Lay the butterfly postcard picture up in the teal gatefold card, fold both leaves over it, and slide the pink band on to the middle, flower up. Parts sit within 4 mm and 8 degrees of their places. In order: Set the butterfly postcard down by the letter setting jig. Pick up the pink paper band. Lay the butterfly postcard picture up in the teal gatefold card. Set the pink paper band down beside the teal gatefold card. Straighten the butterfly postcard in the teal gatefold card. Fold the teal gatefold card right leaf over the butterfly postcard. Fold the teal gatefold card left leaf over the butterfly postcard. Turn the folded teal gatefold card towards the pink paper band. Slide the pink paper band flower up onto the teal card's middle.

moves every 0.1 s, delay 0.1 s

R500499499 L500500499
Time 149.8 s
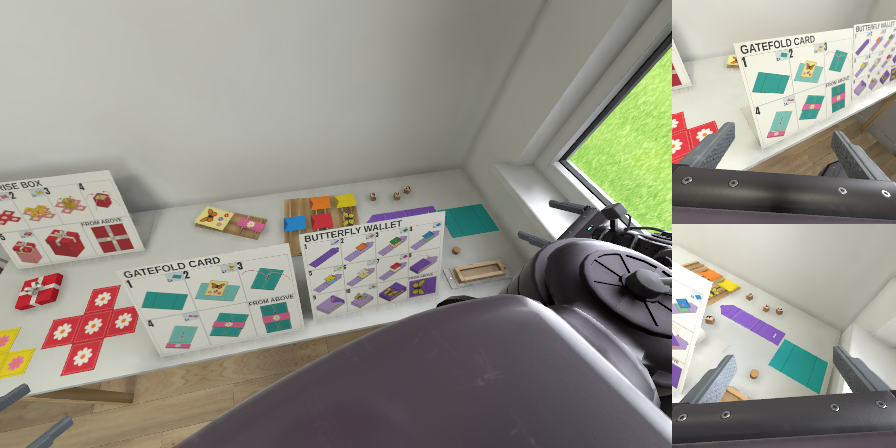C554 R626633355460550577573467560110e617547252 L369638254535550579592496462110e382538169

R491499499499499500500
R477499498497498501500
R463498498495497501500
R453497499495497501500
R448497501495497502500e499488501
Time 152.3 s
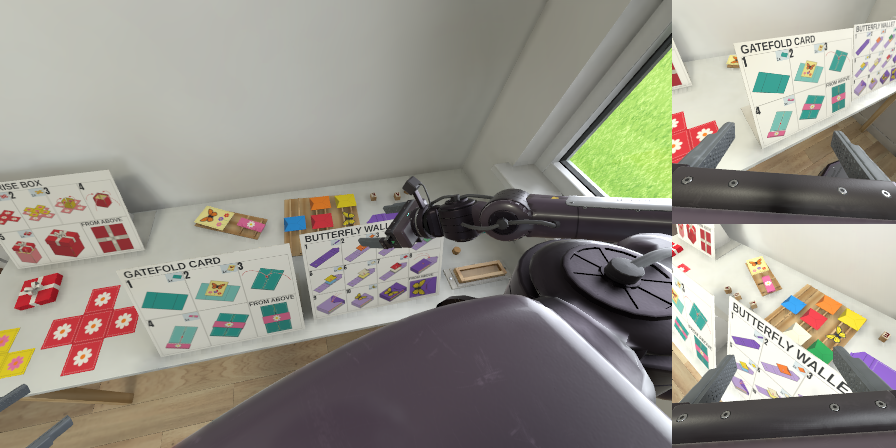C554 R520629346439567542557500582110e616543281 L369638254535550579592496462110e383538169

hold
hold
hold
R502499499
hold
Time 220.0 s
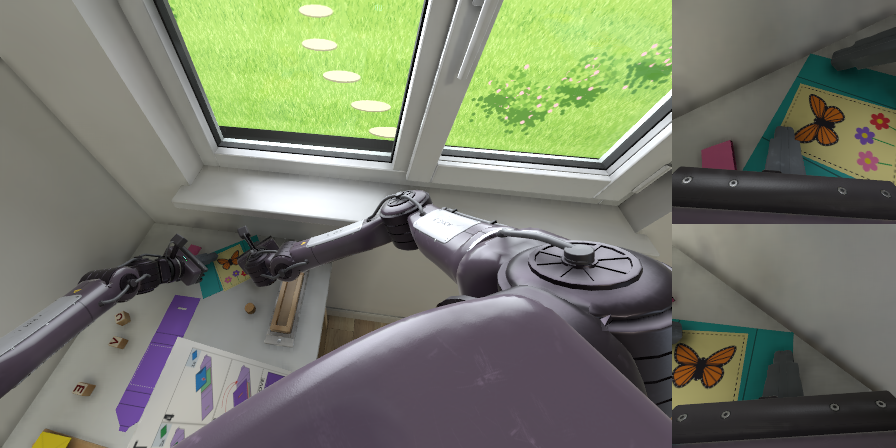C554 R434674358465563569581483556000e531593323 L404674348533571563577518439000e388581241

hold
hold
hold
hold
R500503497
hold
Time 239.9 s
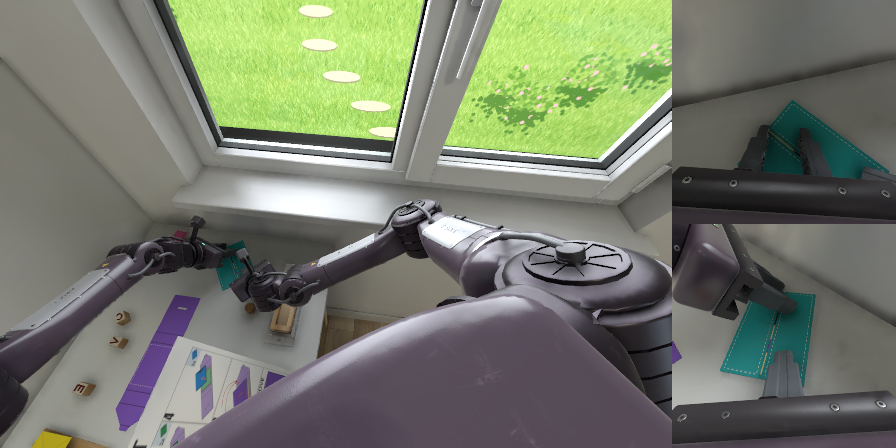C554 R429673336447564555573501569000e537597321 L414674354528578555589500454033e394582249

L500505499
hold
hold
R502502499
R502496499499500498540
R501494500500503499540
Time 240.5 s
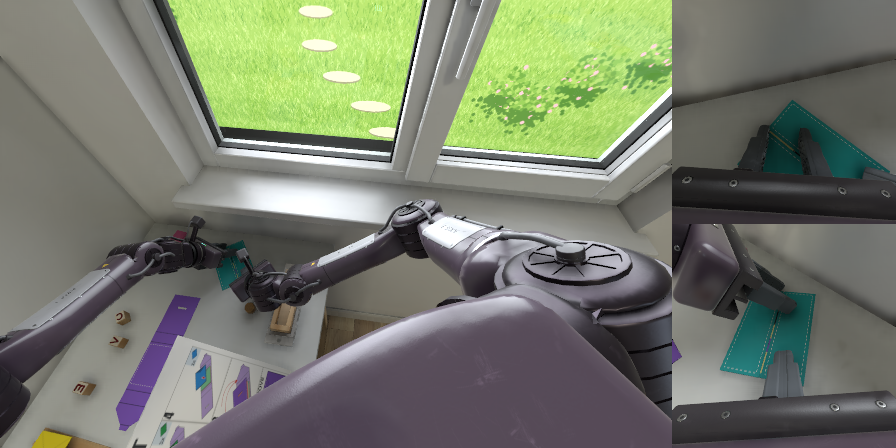C554 R429673336447565555572501569000e537597321 L414674355529578556589500454033e394582250

R499494501500505500540
R496495499500505500540
R495496499500505500540
R494497499500506500540
R494498499500506500540
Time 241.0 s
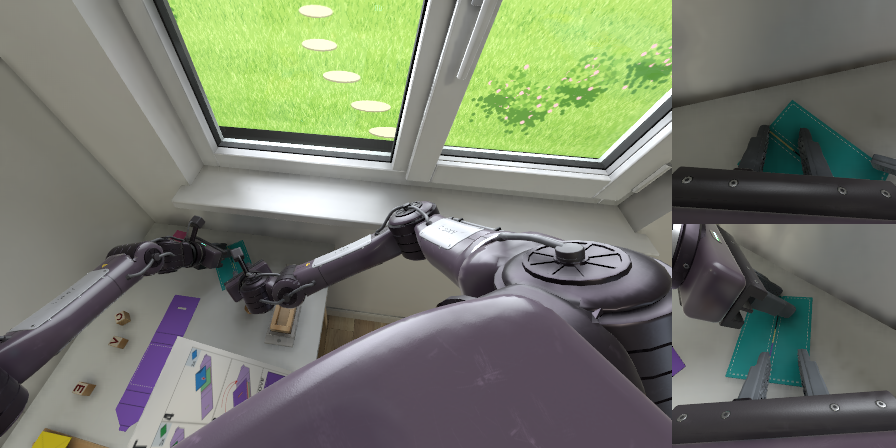C554 R428671335452565558577500563038e535598320 L414674354529578556589500454033e395582249

R493498498501506500540
R494499499501506500540
R494499499500505501529
R494500499500505501500
R496502499501506500500
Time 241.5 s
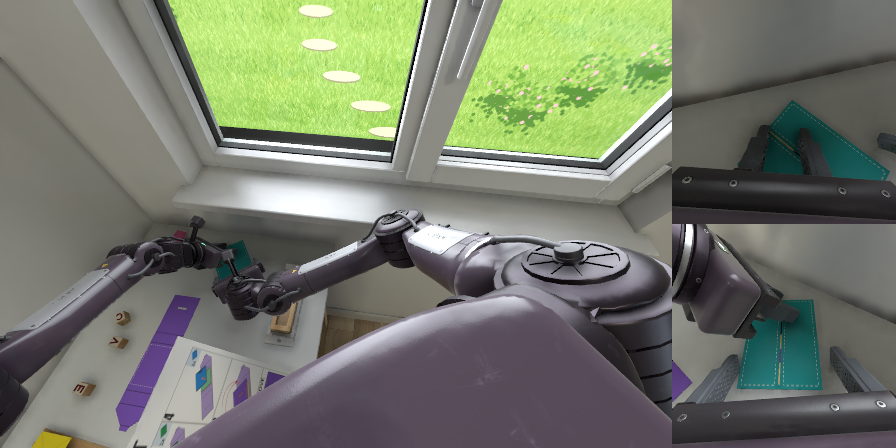C554 R424670335458565564584500554109e529600317 L414674354529578556589500454033e395582249

R498503499501505500500
R499504500500503500500
R500505500
R501504500
R501504499
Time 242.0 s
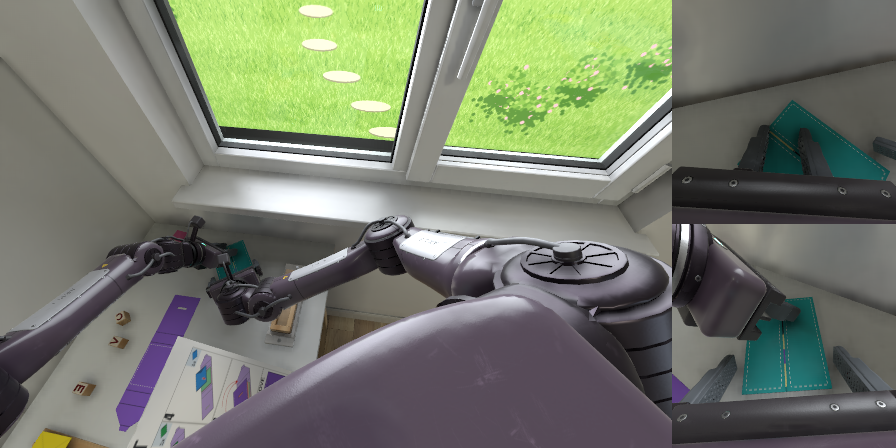C554 R423672335463564567588500548110e524601314 L414674354529578556589500454033e395582249

R501504500
R501503500
hold
hold
R501500500500500500485
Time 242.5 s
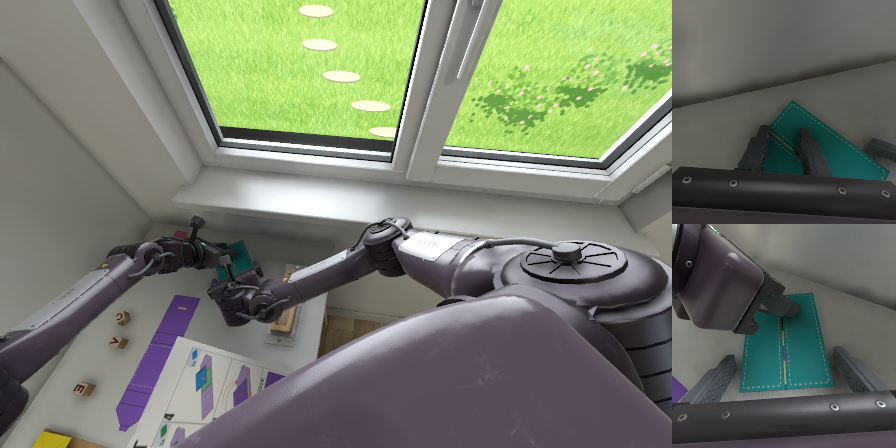C554 R423674335463564567588500548110e524601313 L414674354529578556589500454033e395582249

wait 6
R501500500500500500496
hold
hold
hold
hold
hold
L501498498
L498493498499498501467
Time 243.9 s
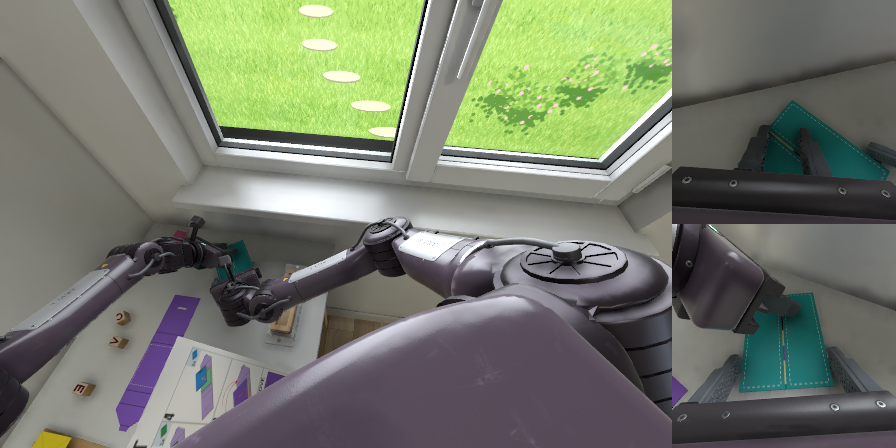C554 R423674335463564567588500548099e524601313 L414673354529578556589500454033e395582249

R501499499500496500500 L486489501500492501500
R501498498500492500500 L472489502500485500500
R500497497500489500500 L460491503501482500500
R500498498500487501500 L451494503501482500500
R500499498500485501500 L448496503501482500500
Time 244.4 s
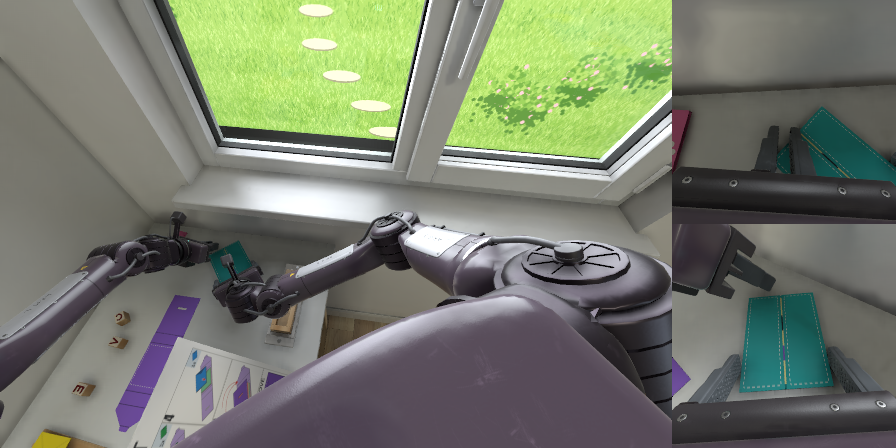C554 R423673333455564562581500559099e527600316 L400669355515578561597500475004e391581245

R500499499500485500500 L447497504501482500500
R500499499500486500500 L448499503501482500500
R499499499500486500500 L449499503501482500500
R499499499500485500500 L456501502501482501500
R500499498500485500500 L466501501501483501500
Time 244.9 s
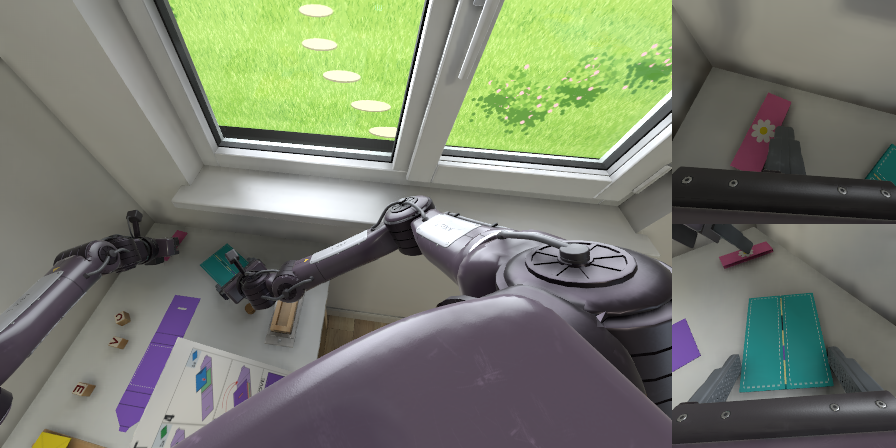C554 R422673333441564549564500577099e534596321 L373669357496577563600500506000e393581246

R500499499500486501500 L483502500501490500500
R499499499499486501500 L495501499
R498499500500486500500 L501500499
R498500499500486500500
R499500499500488500500
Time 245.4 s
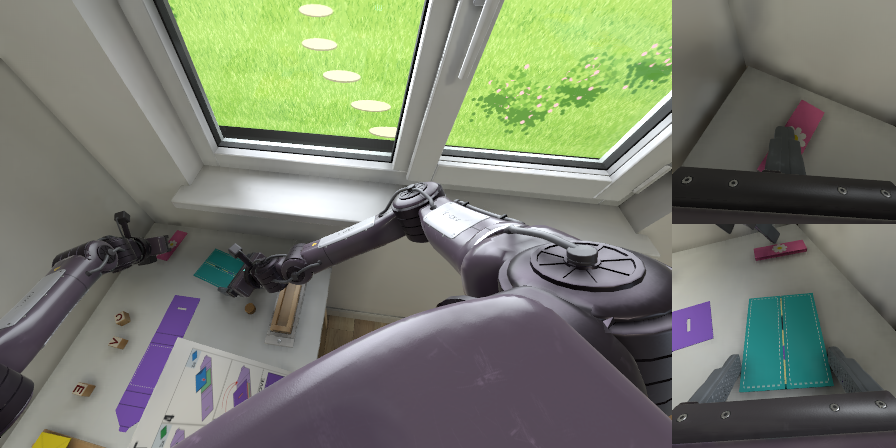C554 R421673333429564529537500593099e537591325 L363670358486576563598500522000e396582249

R500499501500491500500
R500499500500495500500
R500499500500498500500
hold
R501499499
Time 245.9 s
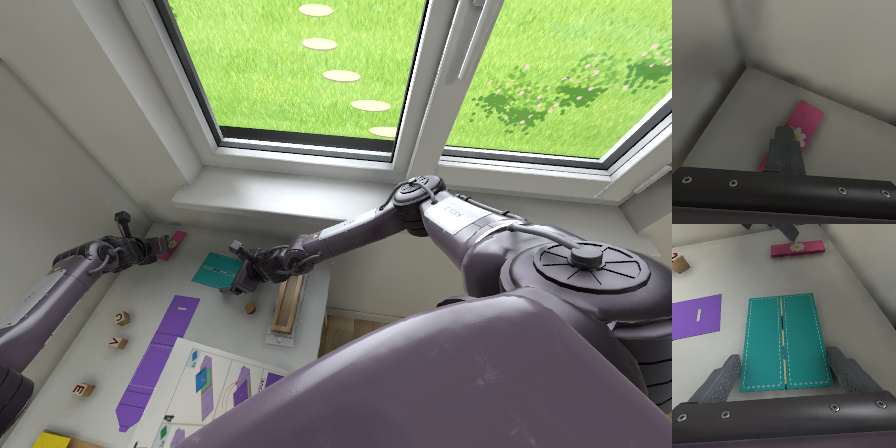C554 R421673333426564520526500596099e537589327 L363670358486576563598500522000e396582249

hold
hold
R501499499 L502498498
L503497497
R501499499
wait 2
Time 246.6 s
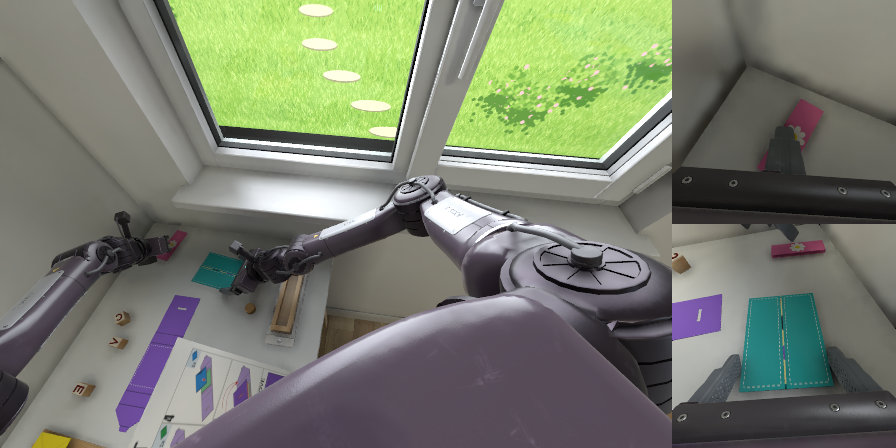C554 R421673333426564520526500596099e538589327 L364670357486576563598500522000e395582248

L502502499
L502504499
R501499499 L502504499
L501503498
L501503498
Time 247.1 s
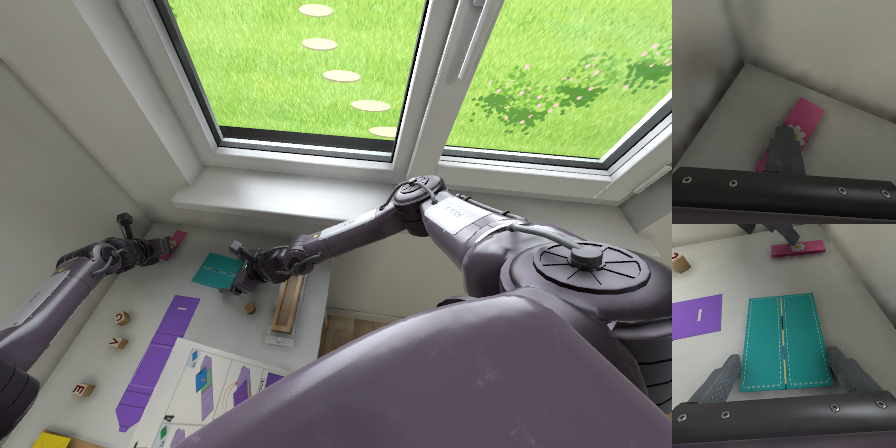C554 R421673332426564520526501596099e538589327 L364672357486576563598500522000e397583250

L503502498
L504502496
L506502494
L508503492499500500500
L510503491
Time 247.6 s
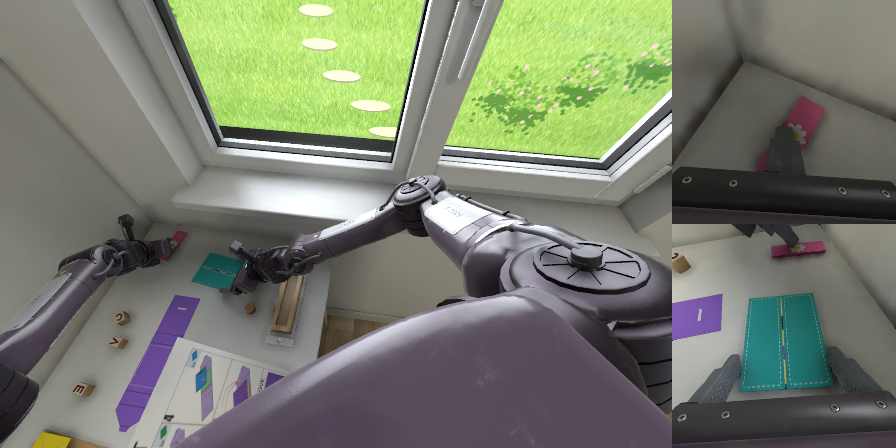C554 R421673333426564520526500596099e537589327 L365672357486576563598500522000e396584249

L510503490
L510503490
L510503490
L511503490
L511503490
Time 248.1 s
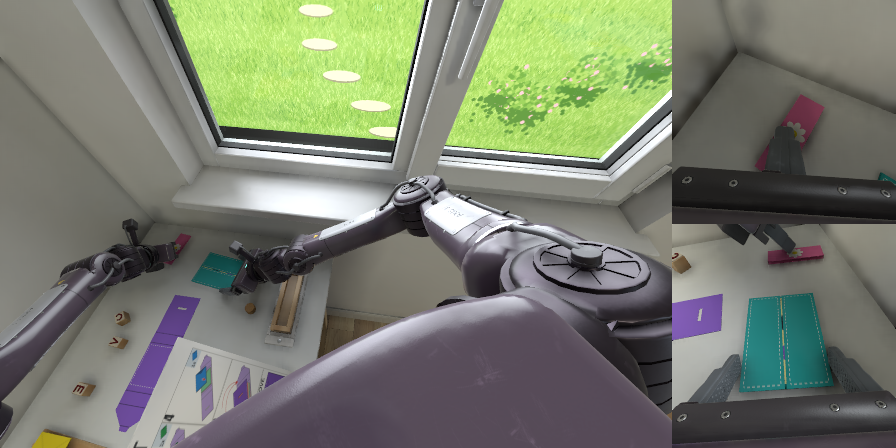C554 R421673333426564520526501596099e537589327 L369672353486576564598500522000e392584243

L511503490
L510503490
L510503490
L510503490499500500500
L510503490
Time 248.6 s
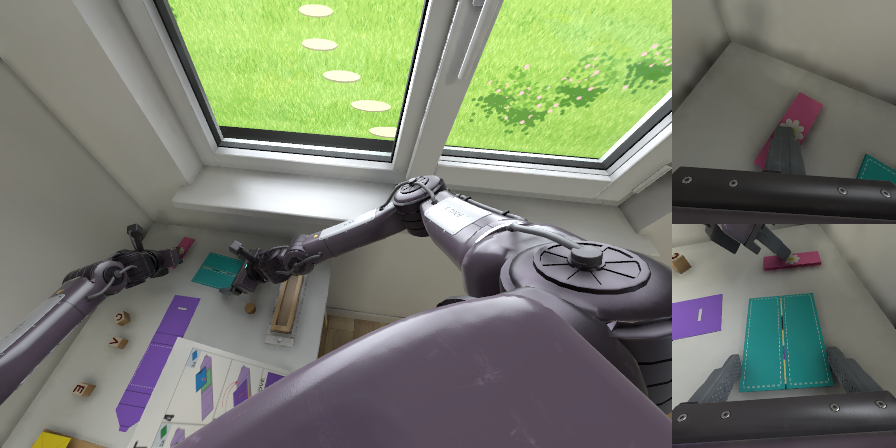C554 R421673333426564520526500596099e537589327 L373672350486576563598500522000e389585238

L511503490
L510503491
L510503491
L510503491
L510503490
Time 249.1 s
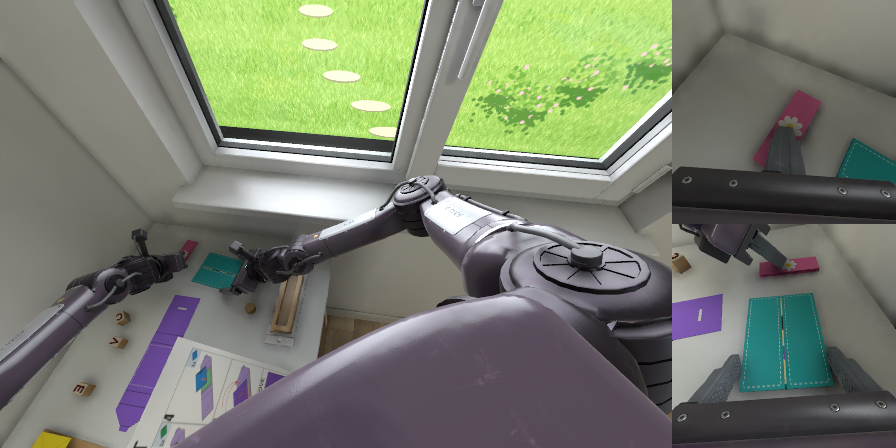C554 R421673333426564520526500596099e537589327 L378672346485576563598500522000e387585234

L511503490
L510503490
L509503491
L509503492
L507502494
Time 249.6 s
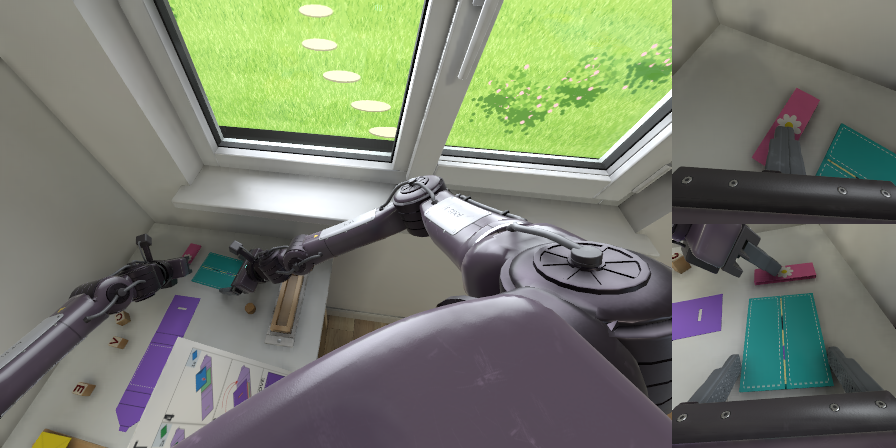C554 R421673333426564520526500596099e537589327 L382672342485576563598500522000e386585230

L504498495
L502495497499501500500
L500494499499507500500
L499495500498513500500
L498497500498515500500
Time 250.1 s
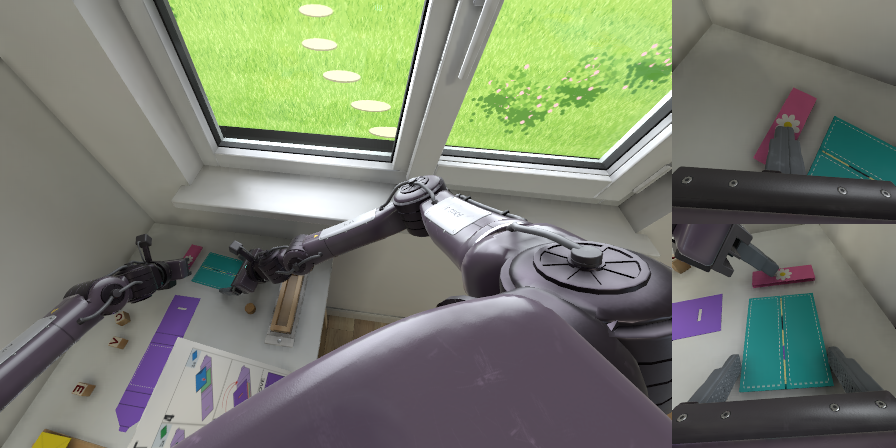C554 R421673333426564520526500596099e537589327 L383671341490577563599501515000e385584228

L499498500498516500500
L498498499498516500500
L498498499497516500500
L499499499497516500500
L499498499498515500500
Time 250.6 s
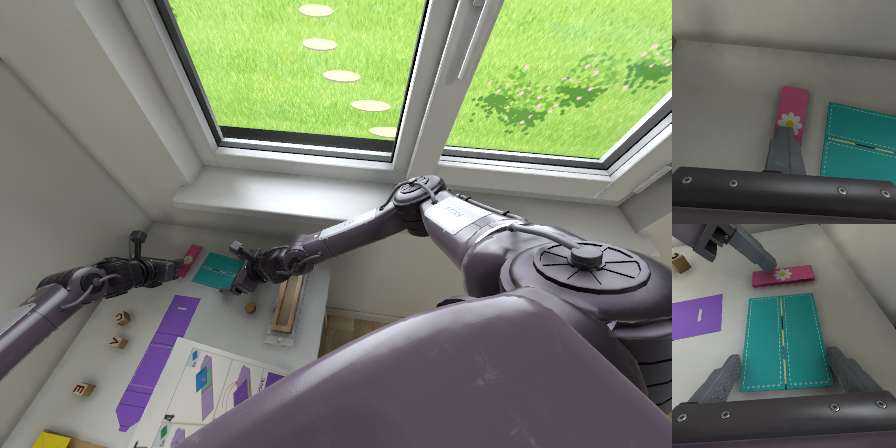C554 R421673333426564520526500596099e538589327 L382671341509580559599501484000e384580232

L499498498499509500500
hold
hold
L501499499
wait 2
L501500500
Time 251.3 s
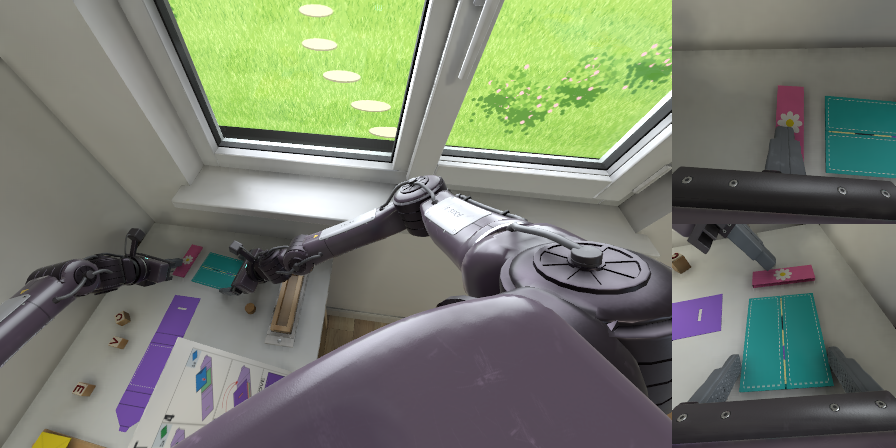C554 R421673333426564520526500596099e538589327 L381670341515581557596500474000e384578235

hold
hold
hold
R498499503500499500500
R495499507500498500500
R493500508500498500500
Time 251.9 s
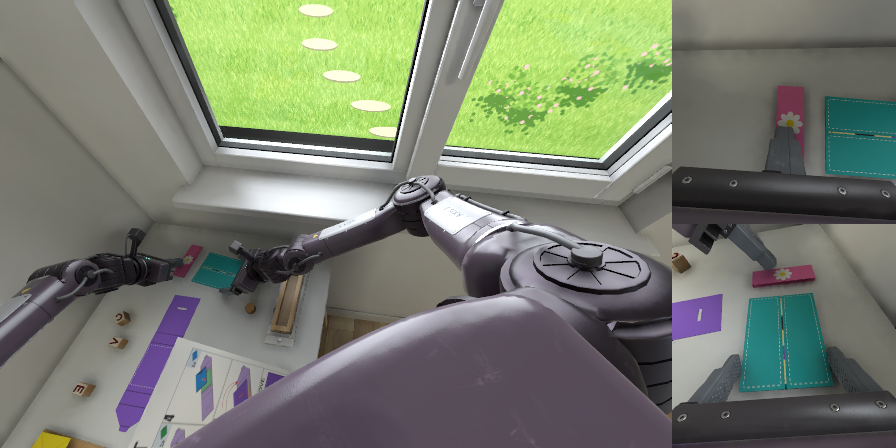C554 R420673333426564520526500597099e537588327 L381671341515581557596500474000e384578236

R493500507500498500500
R495499504
R497499502
R497499500
R498499501
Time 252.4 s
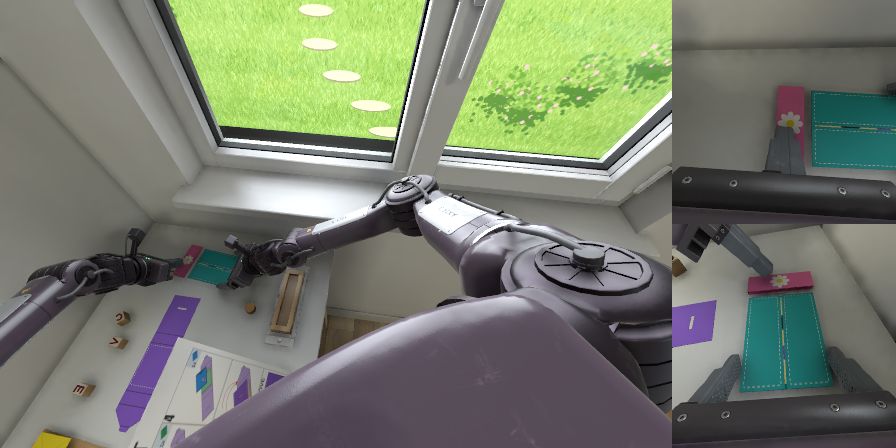C554 R417674336426565517523501597099e534588326 L381671341515581557596500474000e385578235

R499499500
hold
hold
hold
R500500501501499501500 L501499500
R498500502
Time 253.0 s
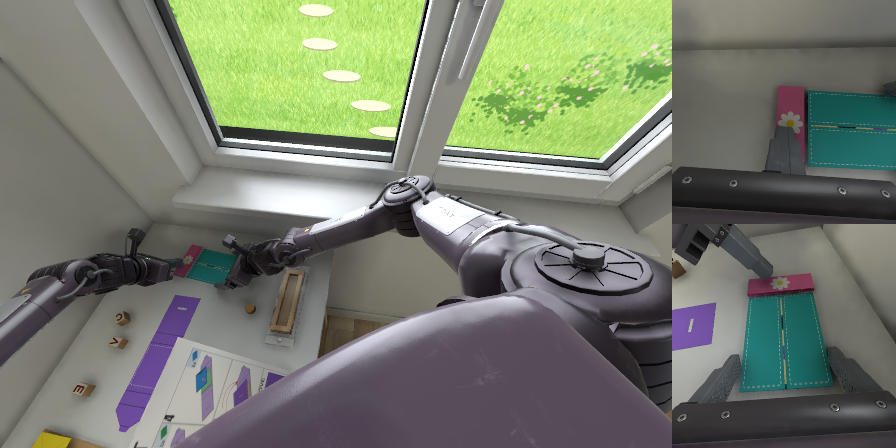C554 R416674336426565518523500597099e533588326 L381671341515581557597500474000e384578235

R497499501 L500499500499499500500
R496499501 L500499500
R495498501
R496498500 L501499500
R496498500 L501499501500499500500
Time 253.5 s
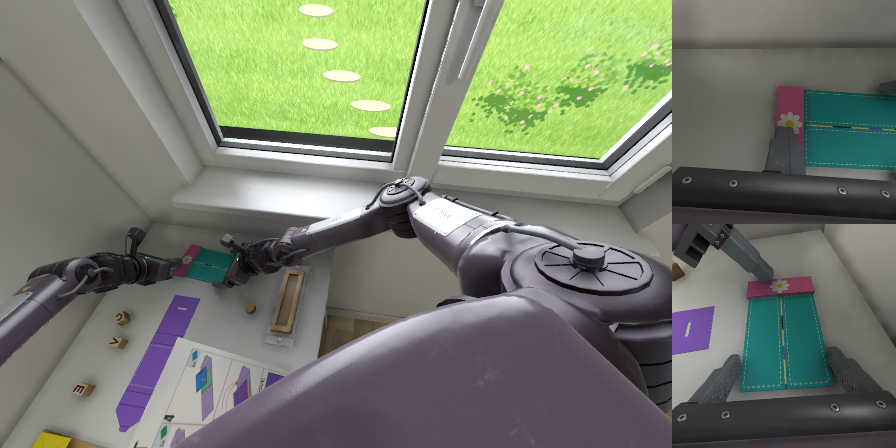C554 R413674337425564517522500597099e531588326 L381671341515581556597500475000e385578236

R496498501
R496498501 L500499500
R496498501 L500499500500499501500
R496498501
R496498501 L500499499
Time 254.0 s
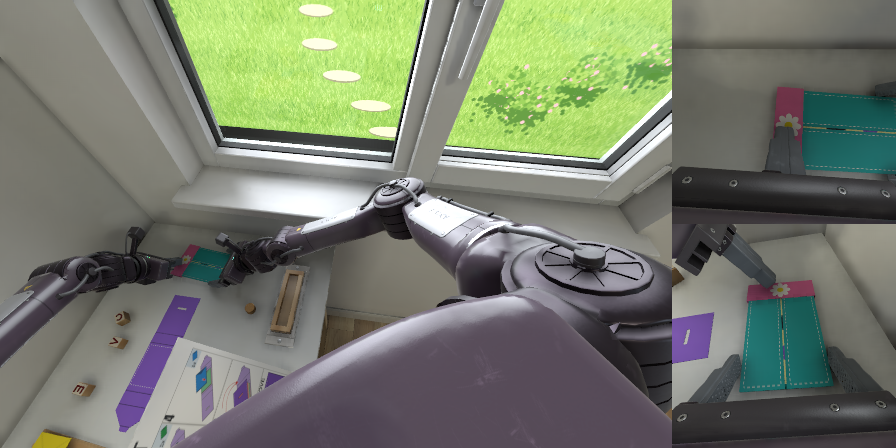C554 R410673338425564517522500597099e528588325 L380671342514581557597500476000e385578237

R497499500 L500500499
R498500500 L501502500
L502503499
L502503499
L501503499
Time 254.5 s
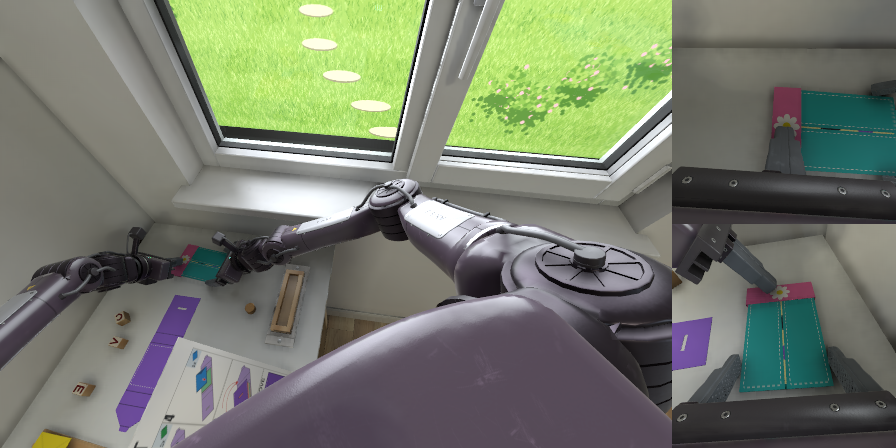C554 R409673339425564517522500597099e526589324 L380672342514581557597500476000e386579237

L501503499
hold
L501503498
hold
hold
R496499501
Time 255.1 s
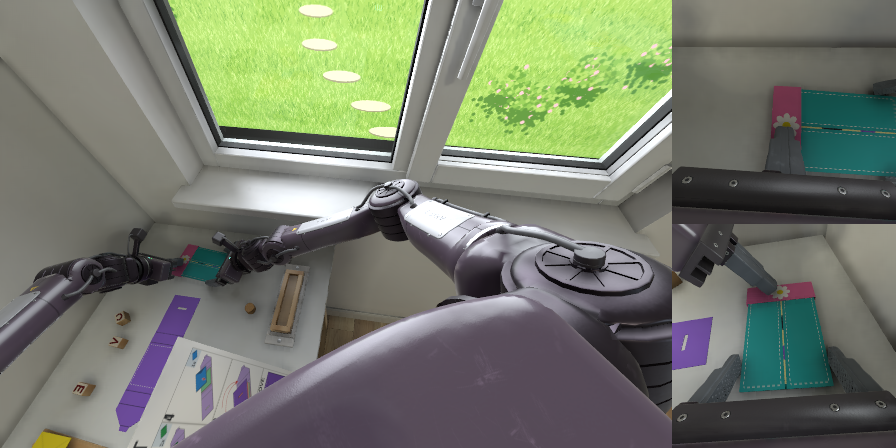C554 R408673339425564517522500597099e526589325 L380673343514581557597500476000e386579238

R491499502
R489499502
R488499502
R489499503
R489499503
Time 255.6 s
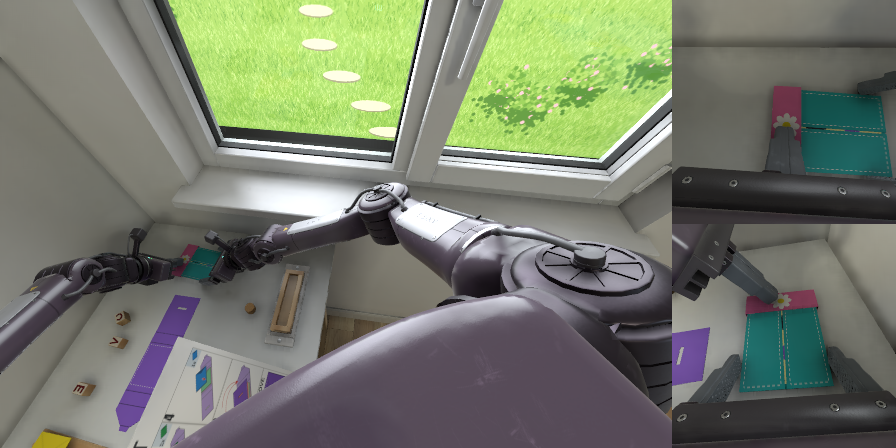C554 R403673340425564517522500597099e521589323 L380673343514581557597500476000e386579238

R489499502500499500500
R490499502
R490499502
R489499503
R489499503
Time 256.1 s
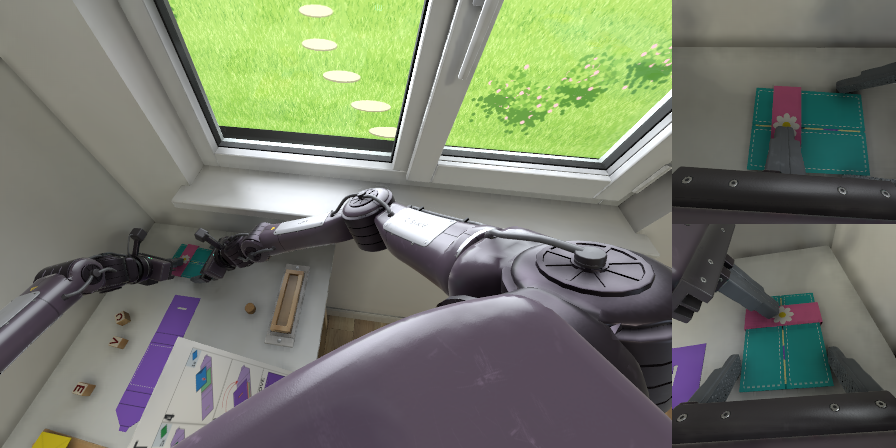C554 R396673341425564517522500598099e514589319 L380673343514581557597500476000e386579238

R489499502
R490499502
R491499502
R495499501
hold
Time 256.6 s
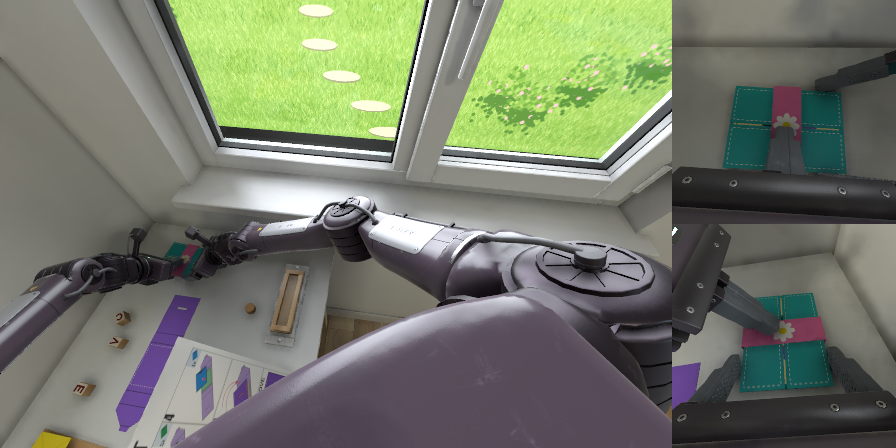C554 R390673343425564516521500598099e506589314 L380673343514581557597500476000e386579238

R502498500500500500500
hold
R501499500
hold
hold
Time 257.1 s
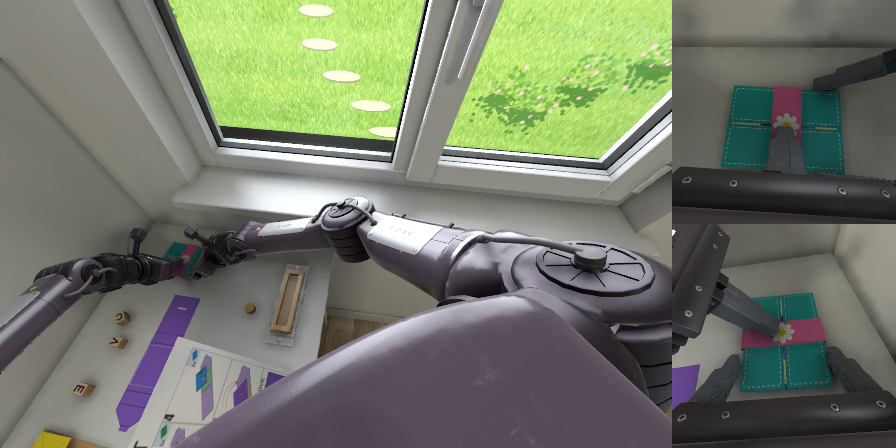C554 R390673343425564516521500598099e505589314 L380673343514581557597500476000e386579238

R502499499500500500511
hold
hold
hold
hold
hold
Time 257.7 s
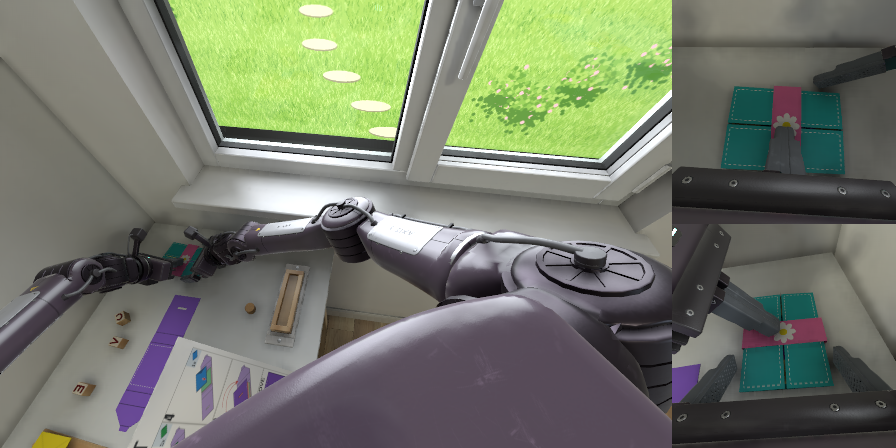C554 R390674343425564516521500598110e505589314 L380673343514581557597500476000e386579238

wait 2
R501491500 L501496498
R502483499 L501487498
R505476497 L501475498
R509473493 L501466494500500500540
R516470487 L499458487500500500540
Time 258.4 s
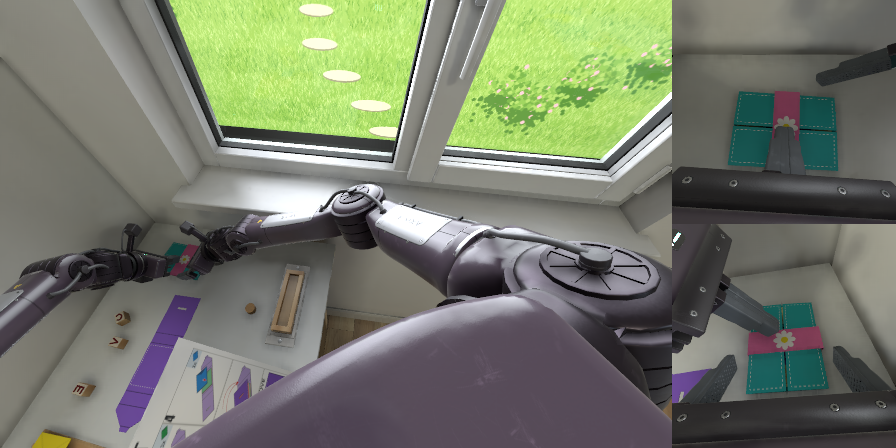C554 R391668342425564517522500598110e510586318 L380668342514581557597500476000e384576235

R522470481 L497454480500500500540
R523477479 L495455473500500500540
R521486481 L494460468500500500540
R513495488 L493471467500500499540
L494483471500500499540
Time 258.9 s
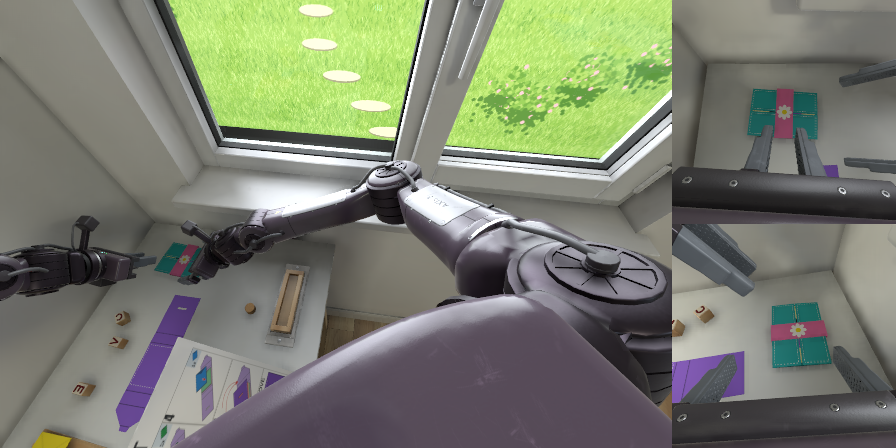C554 R401654333425564517522500598110e524581328 L377643328513581557597501477032e375565218

L497493483500500500540
L500498494
R502499500
hold
hold
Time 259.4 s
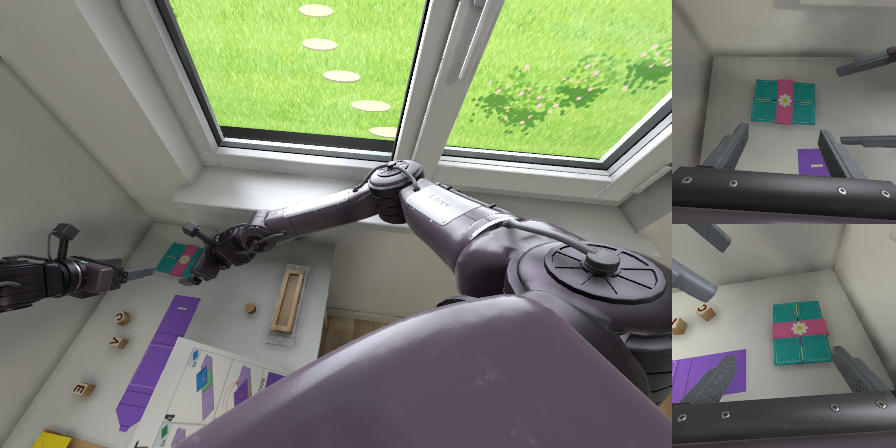C554 R402655333425564516521500598110e525581329 L376640322513581557597500477079e374563210

hold
hold
hold
R501499500
hold
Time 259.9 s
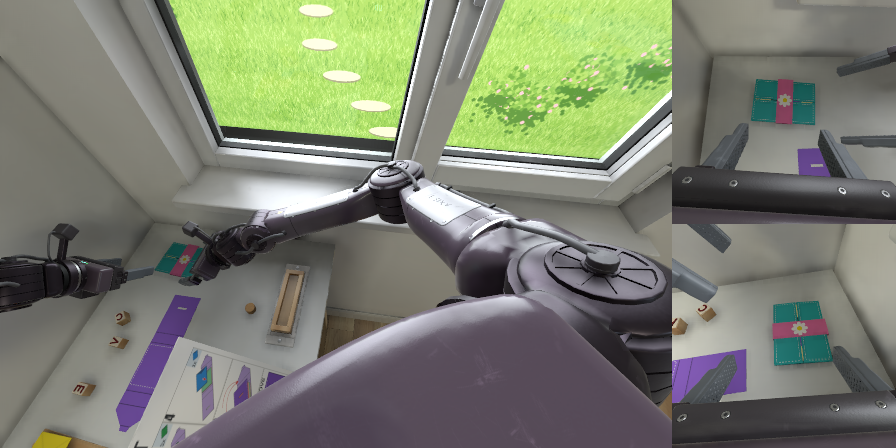C554 R402655333425564516521500598110e525581329 L376640322513581557597500477079e374563210

hold
hold
hold
L501499500
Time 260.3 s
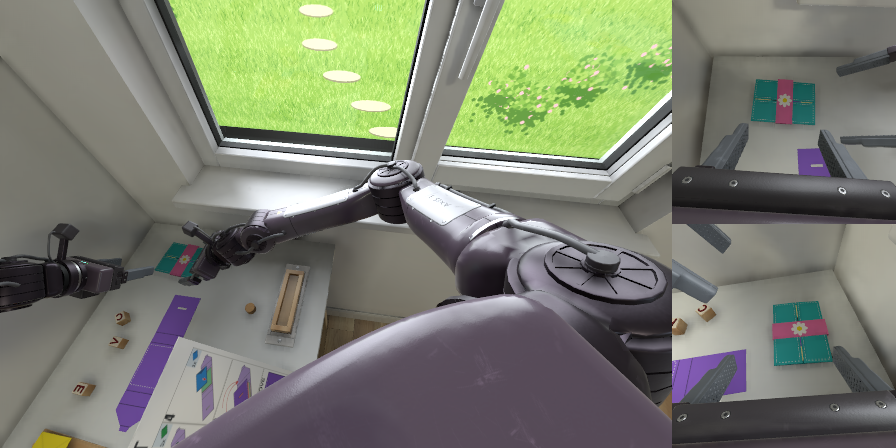C554 R402655333425564516521500598110e525581329 L376640322513581557597500477079e374563210

done
